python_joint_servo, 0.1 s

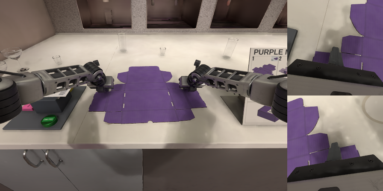R joints 82 25 -103 48 -111 37 -140, 725 -241 16, 66 -1 -75, -1 -100 0, 0. L joints 83 20 -102 48 -108 44 -140, 711 188 16, 59 -1 -81, -1 -100 0, 0. Torso joints 394. Base. Head -1 38. Camera 127 -1 430, 79 -1 -62, -2 -100 0
right.servo_j([1.429, 0.432, -1.793, 0.834, -1.932, 0.646, -2.450])
right.gripper.move(0.000)
left.servo_j([1.449, 0.341, -1.786, 0.832, -1.881, 0.775, -2.451])
left.gripper.move(0.000)
torso.move(0.394)
base.move(0.000, 0.000, 0.000)
head.move(-0.016, 0.667)

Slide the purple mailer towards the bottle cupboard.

right.servo_j([1.457, 0.505, -1.816, 0.995, -1.975, 0.709, -2.353])
left.servo_j([1.485, 0.434, -1.824, 1.024, -1.910, 0.823, -2.345])
